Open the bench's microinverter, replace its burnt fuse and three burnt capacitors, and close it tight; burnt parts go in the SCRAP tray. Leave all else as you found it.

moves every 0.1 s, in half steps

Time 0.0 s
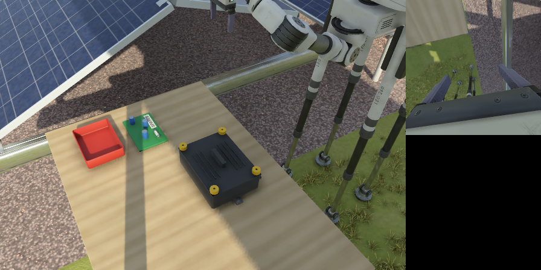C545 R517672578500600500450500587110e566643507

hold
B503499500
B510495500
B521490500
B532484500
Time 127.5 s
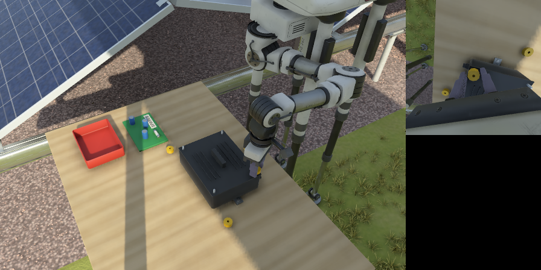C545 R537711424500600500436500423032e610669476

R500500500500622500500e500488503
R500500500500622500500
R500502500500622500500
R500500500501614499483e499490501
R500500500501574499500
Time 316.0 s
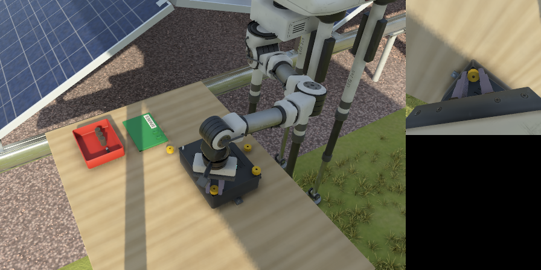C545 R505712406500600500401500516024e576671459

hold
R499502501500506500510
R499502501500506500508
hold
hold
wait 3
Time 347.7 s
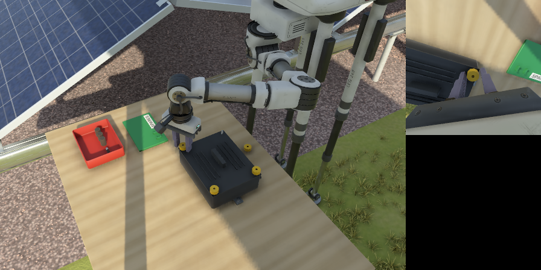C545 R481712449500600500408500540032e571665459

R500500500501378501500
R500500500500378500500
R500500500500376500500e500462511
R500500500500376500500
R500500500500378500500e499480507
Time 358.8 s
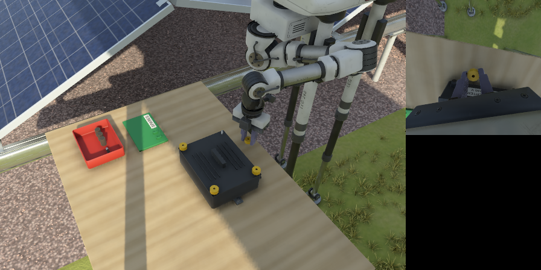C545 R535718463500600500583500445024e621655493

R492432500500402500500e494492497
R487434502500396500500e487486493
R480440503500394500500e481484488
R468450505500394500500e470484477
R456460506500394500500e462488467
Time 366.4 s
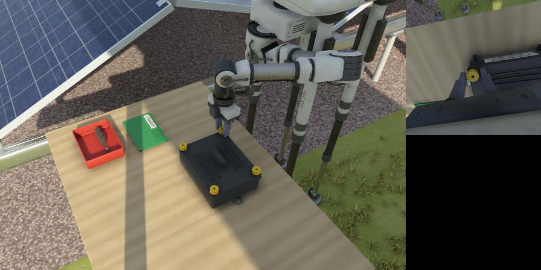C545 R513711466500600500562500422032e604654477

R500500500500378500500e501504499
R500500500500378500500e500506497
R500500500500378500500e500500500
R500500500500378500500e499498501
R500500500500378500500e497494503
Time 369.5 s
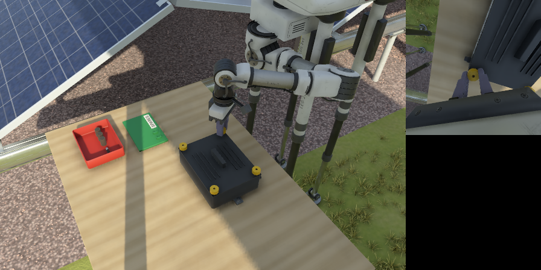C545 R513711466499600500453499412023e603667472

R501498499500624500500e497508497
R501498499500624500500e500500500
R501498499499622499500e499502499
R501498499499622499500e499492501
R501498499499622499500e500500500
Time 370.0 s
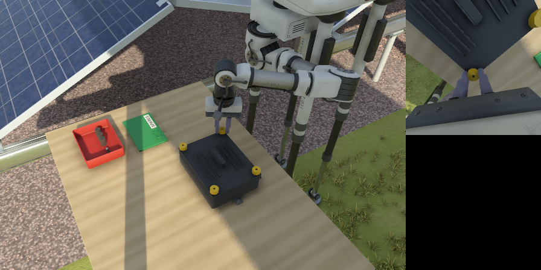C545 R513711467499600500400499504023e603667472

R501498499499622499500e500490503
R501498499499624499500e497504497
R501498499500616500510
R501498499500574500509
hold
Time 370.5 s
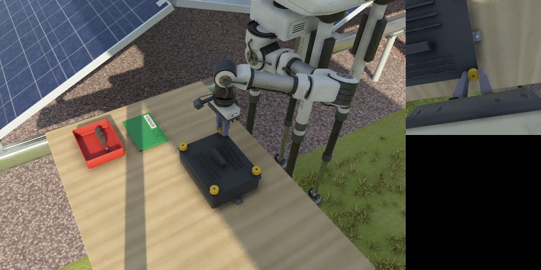C545 R513711466500600500448499585023e603671471

hold
hold
hold
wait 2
R499500501500452500500
R499500501500402500500
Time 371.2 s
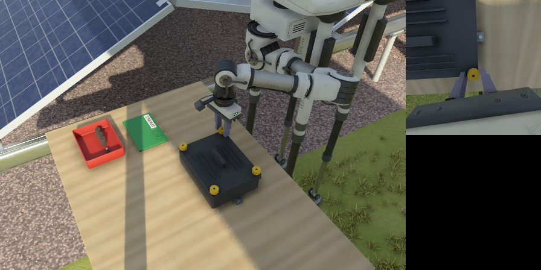C545 R513711466500600500431500572032e603670471

R500500500500378500500e505446518
R500500500500378500500
R500500500500378500500
R500500500500378500500
R500500500500376500500e500474511
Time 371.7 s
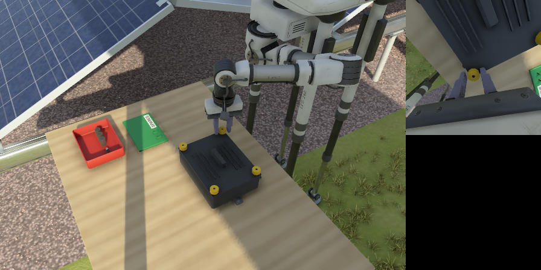C545 R513711466500600500402500480032e604656476

R500498500500376500500e502486507
R500500500500378500500e501504499
R501500499500378500500e500494503
R500500500499378501500e501500501
R500500500500376500500e501500501
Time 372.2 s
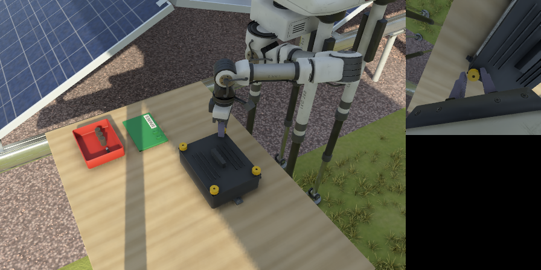C545 R513711466500600500486500401032e604655477

R500500500500378500500e500506497
R500500500500378500500e499496501
R500500500500378500500e501496501
R500500500500376500500e503502500
R499500499500376500500e500500500
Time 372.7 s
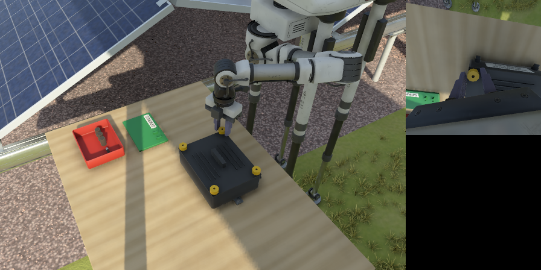C545 R513711466500600500583500445032e604655477

R500500500499378499500e500506497
R500500500499378499500e499494501
R500500500500378500500e500500500
R500500500500378500500e501496501
R500500500500378500500e501504499
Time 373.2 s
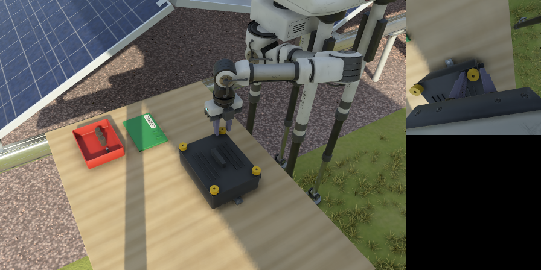C545 R513711466500600500586500550032e604654477

R500500500500376500500e502486507
R500500500500384500483
R500500500500426500500
hold
R500500500500496500500
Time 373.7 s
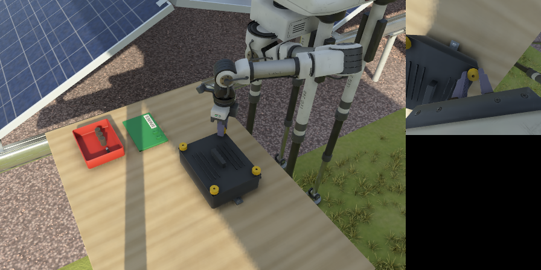C545 R513711466500600500536500593024e604649479

hold
hold
R500500500500550500500
R500500500500600500500e502550477
R500500500500622500500
R500500500500622500500
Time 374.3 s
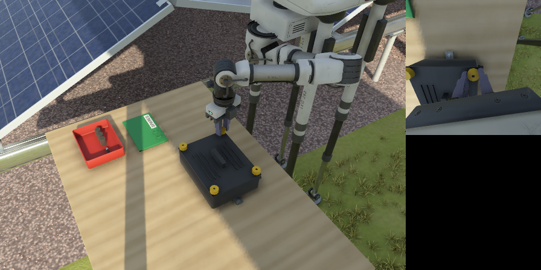C545 R513711466500600500574500567024e604657475

R500500500500622500500
R500500500500624500500
R500500500500624500500e495534487
R500500500500622500500e498512496
R500500500500622500500
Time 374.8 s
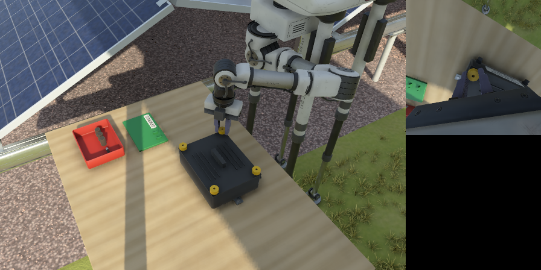C545 R513711466500600500593500462024e603666472

R500500500500622500500e500500500
R500500500500622500500e501498501
R500500500500622500500e502488504
R501500499500624500500e500502500
R501500499500624500500e500492503
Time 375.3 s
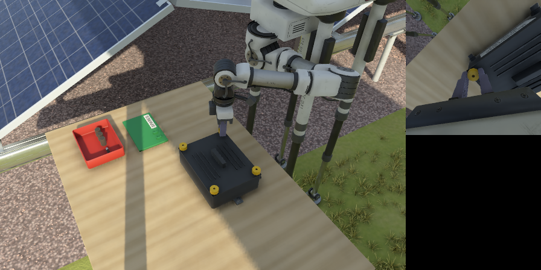C545 R513711466500600500496500400024e603667472

R501500499500624500500
R501500499500622500500e499496501
R501500499500622500500e500502500
R501500499500622500500e500492503
R501500499500622500500e500502500
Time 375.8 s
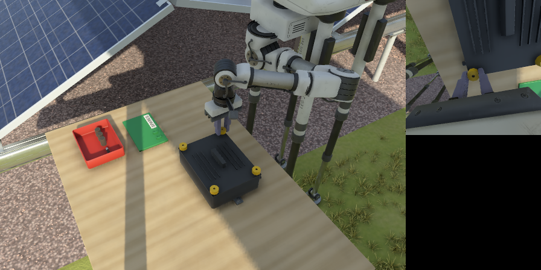C545 R513711466500600500408500460024e603667472

R501500499500622500500e500502500
R501500499500624500500e499504499
R501500499500624500500e499494501
R501500499499622499500e501496501
R501500499499614499510
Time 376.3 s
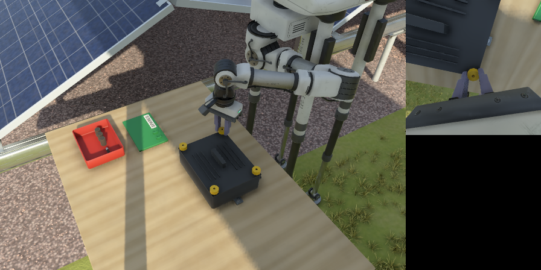C545 R513711466500600500424500565024e603667472

R501500499499574499509
hold
hold
hold
R500500500500500500500
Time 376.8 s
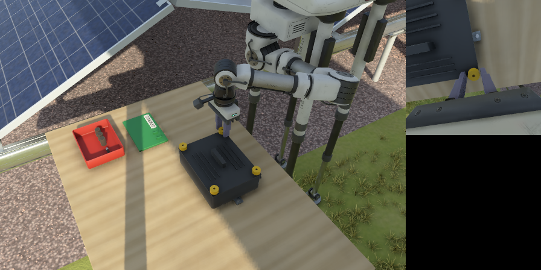C545 R514711466500600500449500586033e603670471

hold
hold
R499500501500450500500
R499500501500400500500e503456514
R500500500500378500500
R500500500500378500500
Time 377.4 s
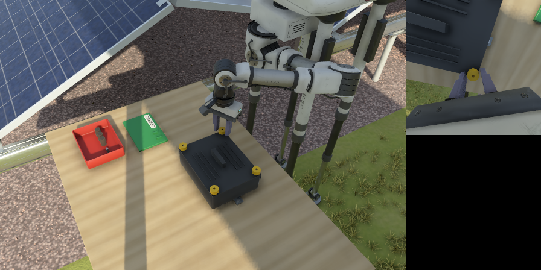C545 R513711466500600500411500545033e603663473

R500500500500378500500
R500500500500378500500
R500500500500376500500e500480508
R500498500500376500500e503494503
R501500499500378500500e503502500
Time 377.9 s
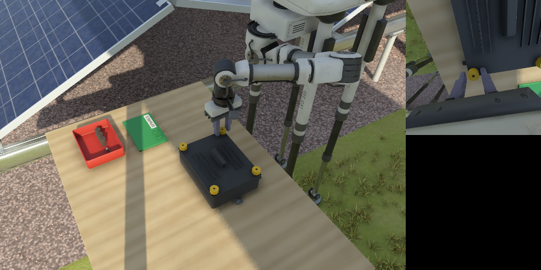C545 R513711466500600500421500439033e604655476

R501500499500378500500e501504499
R500500500499378501500e501500501
R500500500499378501500e500498503
R500500500500376500500e500494503
R500500500500376500500e500506497
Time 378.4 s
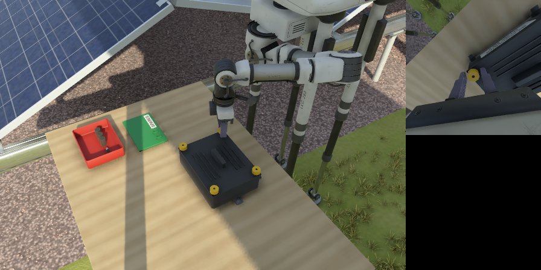C545 R513711466500600500520500402033e604654477

R500500500500378500500e499500499
R500500500500378500500e500506497
R500500500500378500500e500494503
R500500500500378500500e500500500
R500500500500376500500e500502500
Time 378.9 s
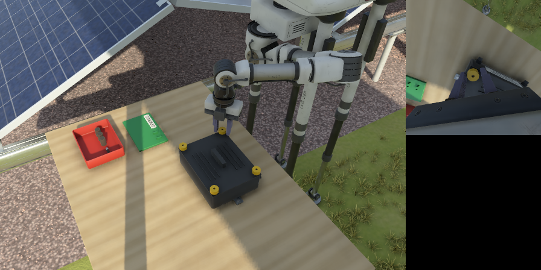C545 R513711466500600500597500475033e604654477

R500500500500376500500e500502500
R500500500500378500500e500506497
R500500500500378500500e501496501
R500500500500378500500
R500500500499386499482e497484506
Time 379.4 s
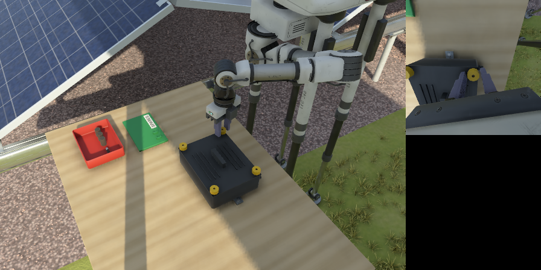C545 R513711466500600500565500576033e604652478

R500500500499426499500e498508496
R499500501500472500500
R500500500
hold
hold
R500500500500550500500
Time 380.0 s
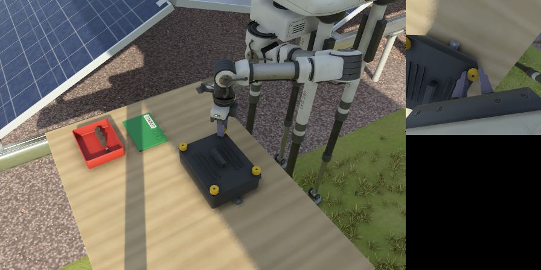C545 R513711466500600499537500593024e604653477

R500500500500600500500
R500500500500620500500
R500500500500622500500e495554479
R500500500501624499500
R500500500501624499500e494524489
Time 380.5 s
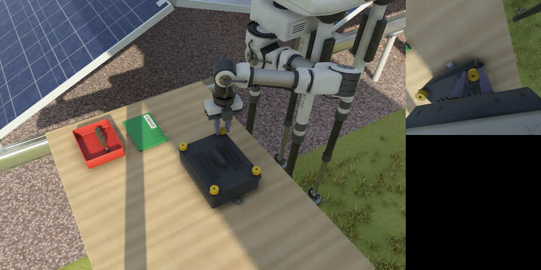C545 R513711466500600500598500517024e603666472

R500500500501622499500e498508496
R500500500501622499500e500496500
R500500500501622499500e500498500
R500500500501622499500e497504497
R500500500499624499500e499500499
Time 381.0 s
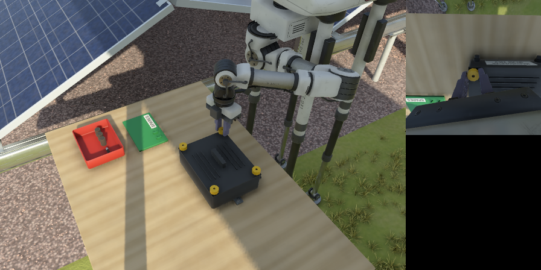C545 R513711466499600500559500419024e603667472

R500500500499624499500e499498499
R500500500499622499500e499492501
R501500499499622499500
R501500499499624499500e501496501
R501500499499624499500e500496500
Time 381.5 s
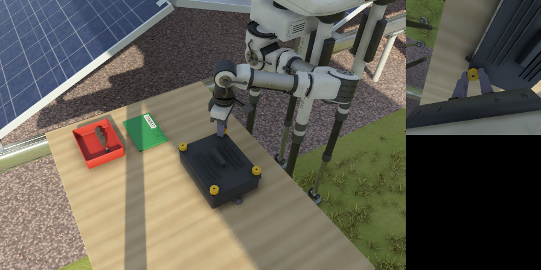C545 R513711466499600500463500407024e603668472

R500500500499622499500e500486503
R500500500499622499500e499500499
R501500499499622499500e501496501
R501500499500624500500e500502500
R501500499500624500500e500492503
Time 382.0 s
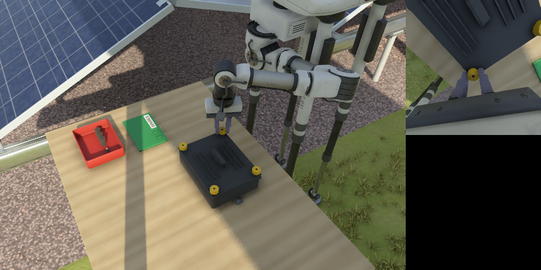C545 R513711466500600500400500504024e603667472

R500500500499622501500e500502500
R500500500499622501500e500502500
R500500500500614500510e504498501
R500500500500574500508
hold
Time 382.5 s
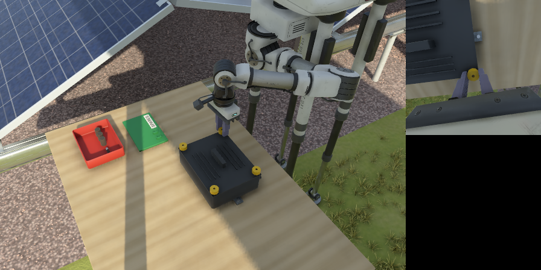C545 R513711466500600500448500585024e603667472

hold
hold
hold
hold
hold
R500500500500452500500
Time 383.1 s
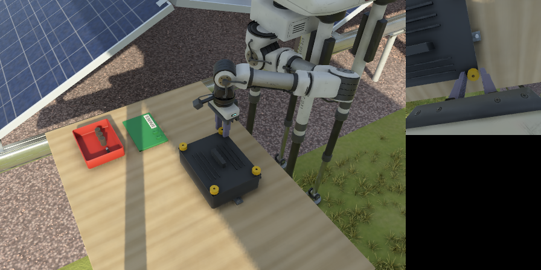C545 R513711466500600500446500584032e603667472

R500500500500402500500e508458515
R501500499500378500500
R501500499499378501500
R500500500500378500500
R500500500500378500500e500480508
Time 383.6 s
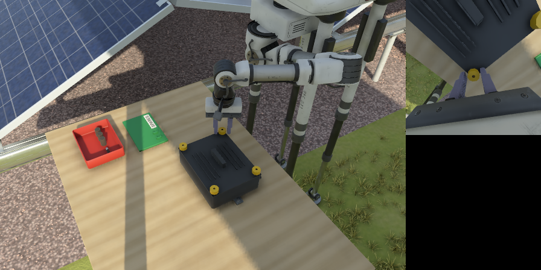C545 R513711466500600500400500491032e604655476

R500500500500376500500e500490506
R500500500500376500500e503502500
R500498500500378500500e501502499
R500500500499378501500e500502500
R500502500500378500500e501506499
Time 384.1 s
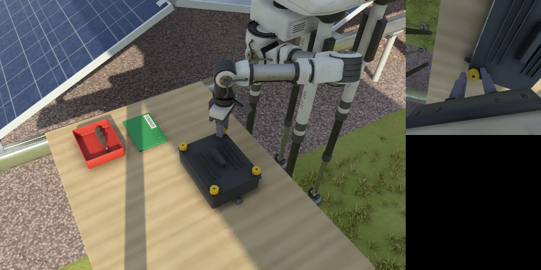C545 R513711466500600500465500406032e604655476

R500500500500376500500e501498501
R500500500500376500500e500500500
R500500500500378500500e500494503
R500500500500378500500e500506497
R500500500500378500500e500494503
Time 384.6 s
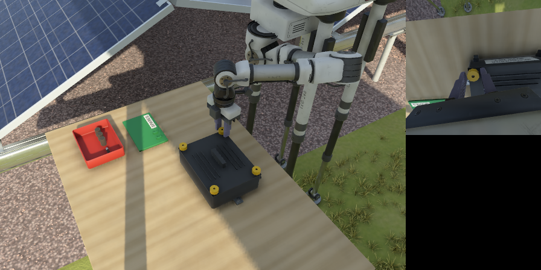C545 R513711466500600500560500420032e604655476

R500500500500378500500e500502500
R500500500499376499500e500500500
R499500499500376500500e500504497
R500500500500378500500e500504497
R500500500500378500500e500500500
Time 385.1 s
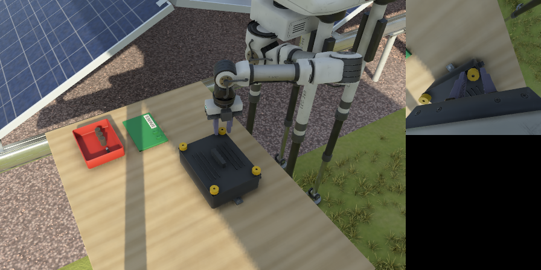C545 R513711466500600500595500530032e604655476

R500500500500386500483e500494503
R500500500500426500500e500496503
hold
hold
R500500500500500500500
hold
R500500500500500500490
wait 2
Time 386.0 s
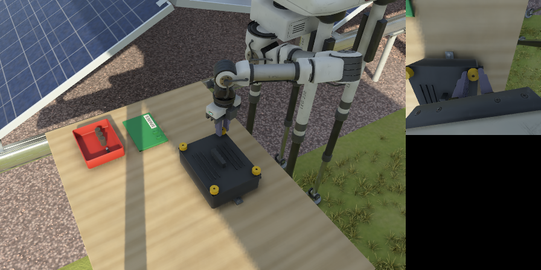C545 R513711466500600500573500568023e604654477

R500500500500548500500
R500500500500596500500
R500500500500614500500
R500500500500616500500
R500500500500616500500
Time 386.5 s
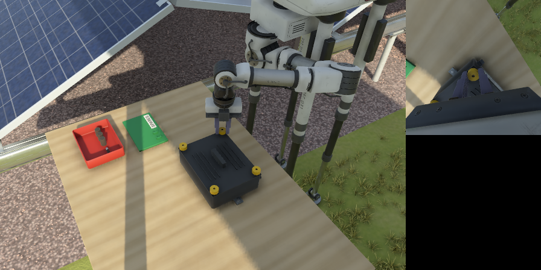C545 R513711466500600500599500488023e604663473

R500500500500616500500e495524490
R500500500500616500500e498510496
R501500501500616500500e500510497
R501500501500616500500e501498501
R501500501500618500500
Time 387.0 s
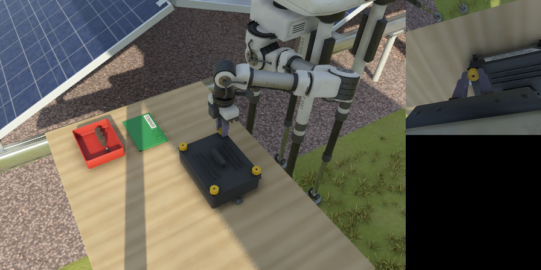C545 R513711466500600500539500408023e603667472

R501500501500618500500e501496501
R501500499500616500500e504500501
R501500499500616500500e500492503
R501500499500616500500e500502500
R501500499500616500500e504500501
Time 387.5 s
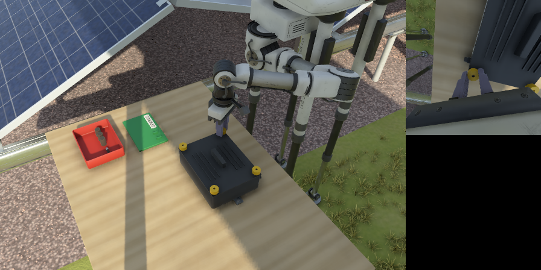C545 R513712467500600500438500421023e603667472

R501500499500616500500e501498501
R501500499500616500500e501506499
R501500499500616500500e501498501
R501500499500616500500e501508499
R501500499500618500500e503496503
